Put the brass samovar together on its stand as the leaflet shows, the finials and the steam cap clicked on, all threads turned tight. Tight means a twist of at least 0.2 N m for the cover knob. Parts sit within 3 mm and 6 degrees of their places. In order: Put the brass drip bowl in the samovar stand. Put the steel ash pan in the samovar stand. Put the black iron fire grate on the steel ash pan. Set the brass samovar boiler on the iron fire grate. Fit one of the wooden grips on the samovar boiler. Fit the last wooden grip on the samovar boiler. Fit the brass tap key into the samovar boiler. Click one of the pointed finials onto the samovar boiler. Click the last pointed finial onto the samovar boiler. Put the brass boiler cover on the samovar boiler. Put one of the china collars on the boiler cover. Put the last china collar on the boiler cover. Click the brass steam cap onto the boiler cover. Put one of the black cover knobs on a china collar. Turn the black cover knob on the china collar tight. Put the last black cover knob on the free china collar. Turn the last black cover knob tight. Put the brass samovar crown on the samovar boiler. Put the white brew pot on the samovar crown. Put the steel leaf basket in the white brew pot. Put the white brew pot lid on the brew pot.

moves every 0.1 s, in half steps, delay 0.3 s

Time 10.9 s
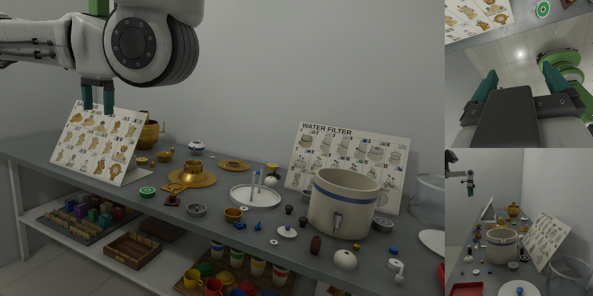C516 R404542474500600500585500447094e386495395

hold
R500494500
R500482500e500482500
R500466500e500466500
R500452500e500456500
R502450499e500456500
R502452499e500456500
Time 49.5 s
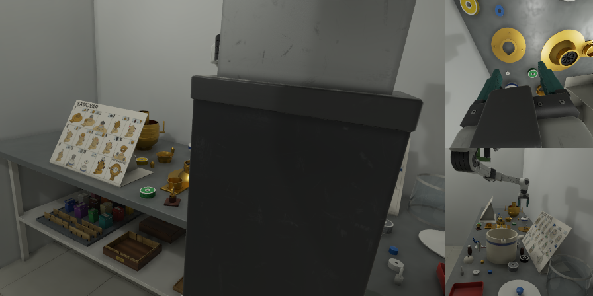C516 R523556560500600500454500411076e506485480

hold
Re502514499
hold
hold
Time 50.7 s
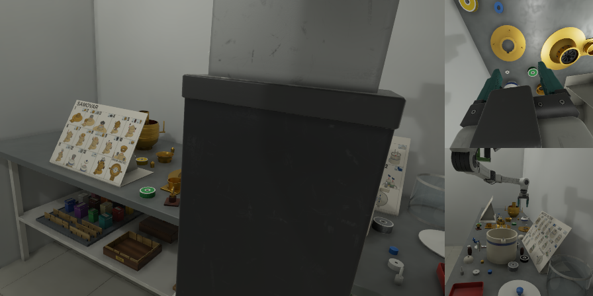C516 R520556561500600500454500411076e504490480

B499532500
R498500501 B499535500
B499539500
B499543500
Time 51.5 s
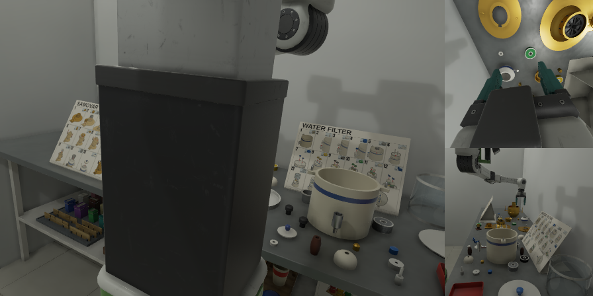C516 R491556576500600500454500411076e475490495

B499552501
B498553500
B498554500
B498553500
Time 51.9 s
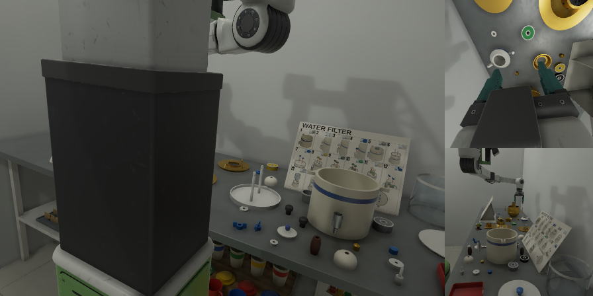C516 R471556586500600500454500411076e455490505

B499552500
B499552500
B498551500
B498548500
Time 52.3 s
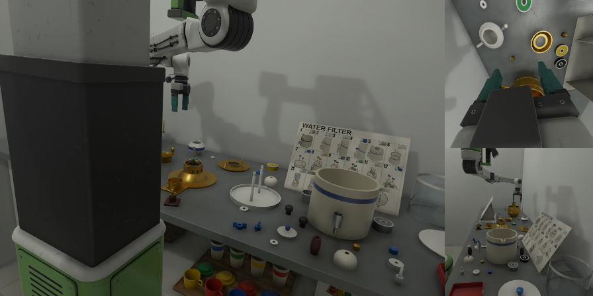C516 R452556595500600500454500411076e439490513

B499546500
B499544500
B499541501
B499537501
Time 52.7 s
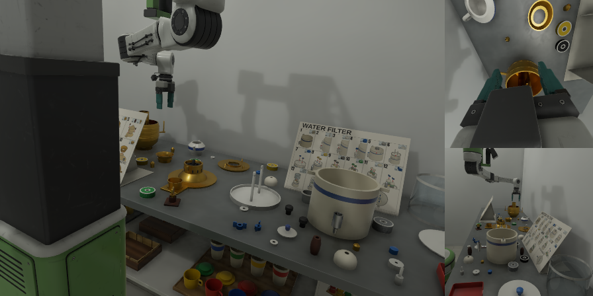C516 R432556605500600500454500411076e418490523

B499533500
B499529500
B499525500
B499521500
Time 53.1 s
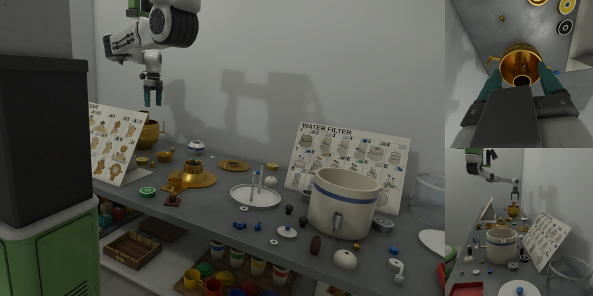C516 R415556613500600500454500411076e399490533

B500517500
B500512500
B500507500
hold
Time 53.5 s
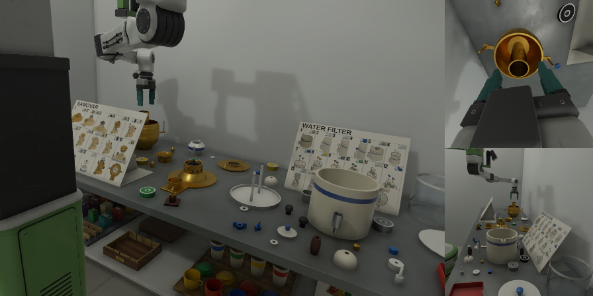C516 R406556617500600500454500411076e391490536

hold
hold
hold
hold
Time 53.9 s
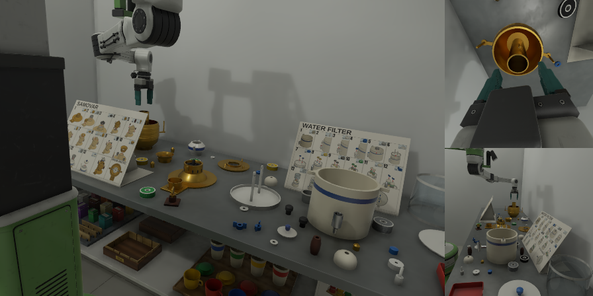C516 R404556618500600500454500411076e388490538

R499518503
R499540506
R501552504
R499550503
R498546501
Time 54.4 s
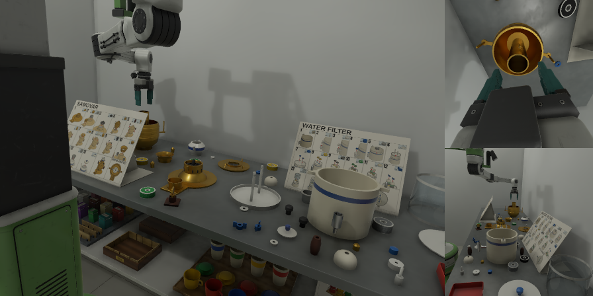C516 R404557619500600500454500411076e389491538

R500542500
R500534500
R500524500
R500510500
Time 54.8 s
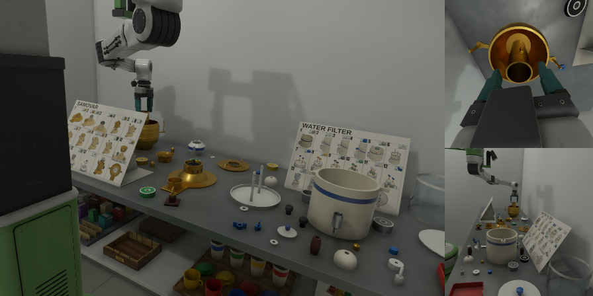C516 R404568619500600499454500411076e392496539

hold
R500500500
R500500500500500500460
R500500500500500500460
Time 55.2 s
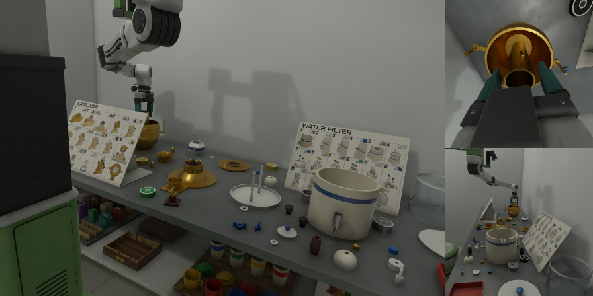C516 R404573619500600499454500411076e393499539

R500498500500500500460
hold
hold
R499500498500500500460
R499500498500500500460
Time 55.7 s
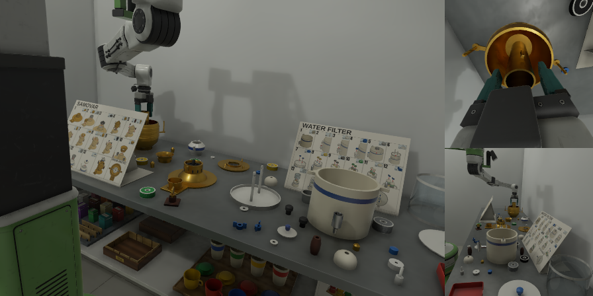C516 R404573620500600500454500411073e393499539

R502500499500500500460
R502500499500500500490
R502500499500500500490
R502500499500500500490
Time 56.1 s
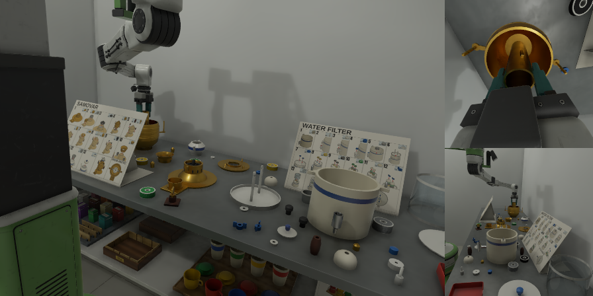C516 R404573619500600500454500411053e393499539

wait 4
R502482499
R502460499
R504434499502498499500e482462498
R509416496503492501500
R519426489501480502500
R529442483501470502500
R539458479500464500500
